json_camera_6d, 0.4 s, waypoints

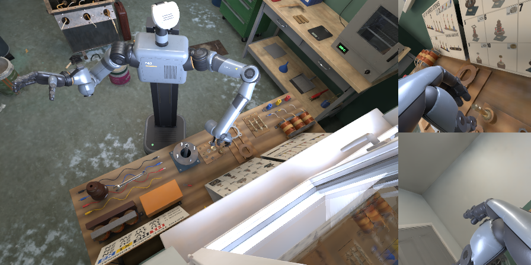R -631 -159 806, -2 79 -61, -83 -35 -43, 96, tips 17 -13 122, 29 106 123, 6 107 125, -18 107 121. L 154 76 1361, -12 46 88, -99 -2 -13, 28, tips 17 -24 123, 25 -68 125, 6 -68 124, -13 -40 67. Base. Camera 1344, 12 -46 -88
{"right": {"position": [-0.631, -0.159, 0.806], "rotation": [0.552, -0.501, -0.666, -0.833, -0.353, -0.425], "gripper": 0.096, "thumb": [0.017, -0.013, 0.122], "index": [0.029, 0.106, 0.123], "middle": [0.006, 0.107, 0.125], "ring": [-0.018, 0.107, 0.121]}, "left": {"position": [0.154, 0.076, 1.361], "rotation": [0.046, 0.888, -0.457, -0.991, -0.015, -0.130], "gripper": 0.028, "thumb": [0.017, -0.024, 0.123], "index": [0.025, -0.068, 0.125], "middle": [0.006, -0.068, 0.124], "ring": [-0.013, -0.040, 0.067]}, "base": [0.000, 0.000, 0.000]}

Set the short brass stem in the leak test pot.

{"right": {"position": [-0.631, -0.159, 0.806], "rotation": [0.552, -0.501, -0.666, -0.833, -0.353, -0.425], "gripper": 0.096, "thumb": [0.017, -0.013, 0.122], "index": [0.029, 0.106, 0.124], "middle": [0.006, 0.107, 0.125], "ring": [-0.018, 0.107, 0.121]}, "left": {"position": [0.160, 0.099, 1.396], "rotation": [0.046, 0.889, -0.456, -0.991, -0.018, -0.135], "gripper": 0.027, "thumb": [0.017, -0.024, 0.123], "index": [0.025, -0.068, 0.124], "middle": [0.006, -0.068, 0.124], "ring": [-0.013, -0.040, 0.067]}, "base": [0.000, 0.000, 0.000]}
